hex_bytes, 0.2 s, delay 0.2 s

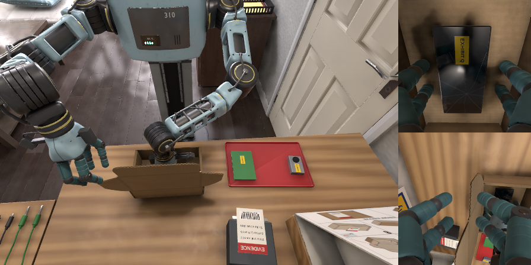R -246 432 216, 15 97 -19, -6 20 98, 30, tips 19 -23 131, 19 23 132, -19 23 131, -19 -23 131. L -104 658 319, 0 100 0, 6 0 -100, 87, tips 18 51 131, 19 -52 131, -19 -51 131, -19 51 131. Base. Camera 1478, 0 79 61, 100 0 0

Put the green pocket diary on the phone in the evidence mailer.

800800800800800800BB68008008008008008008008008008008008008087F26198008008003A7800800800800800800800800800800800800800800800
